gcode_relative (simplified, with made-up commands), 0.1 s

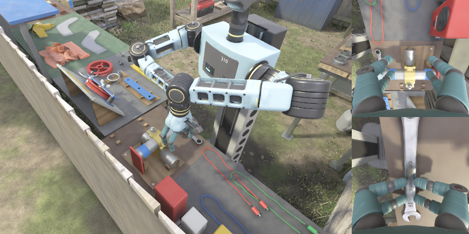R 287 -5 -4, 1 0 -100, 98 18 1, 9, tips 19 -12 108, 19 13 108, -19 13 108, -19 -13 108. L 435 174 216, 0 0 -100, 98 18 0, 70, tips 18 43 131, 19 -43 132, -19 -43 131, -19 43 132. Base. Camera 714 557 809, -40 -57 -72, -83 55 2

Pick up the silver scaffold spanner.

T1 G91 G1 X2.5 Y-8.0 Z6.0 A0.0 B0.0 C0.0 S0.0
T2 G91 G1 X0.2 Y0.3 Z-0.1 A0.0 B0.0 C0.0 S70.4
